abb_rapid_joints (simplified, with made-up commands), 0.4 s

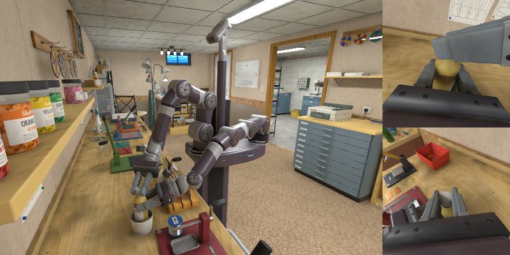R joints 77 -11 65 104 124 46 20, 276 -545 168, 72 -48 -50, -55 -83 1, 26. L joints -66 89 -10 46 121 33 47, 271 -543 113, -8 -96 -26, -100 8 0, 46. Torso joints 758. Camera 924 -599 572, -89 37 -25, 38 92 -1
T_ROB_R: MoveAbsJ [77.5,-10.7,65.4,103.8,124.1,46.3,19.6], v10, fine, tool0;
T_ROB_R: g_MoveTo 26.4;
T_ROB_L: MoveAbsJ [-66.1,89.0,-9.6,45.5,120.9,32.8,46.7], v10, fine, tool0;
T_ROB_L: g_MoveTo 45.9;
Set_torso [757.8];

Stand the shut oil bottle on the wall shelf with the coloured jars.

T_ROB_R: MoveAbsJ [77.4,-10.1,65.1,104.1,124.4,46.5,19.1], v100, fine, tool0;
T_ROB_R: g_MoveTo 16.5;
T_ROB_L: MoveAbsJ [-66.1,86.5,-4.3,42.6,120.5,32.6,47.0], v100, fine, tool0;
T_ROB_L: g_MoveTo 36.0;
Set_torso [787.9];
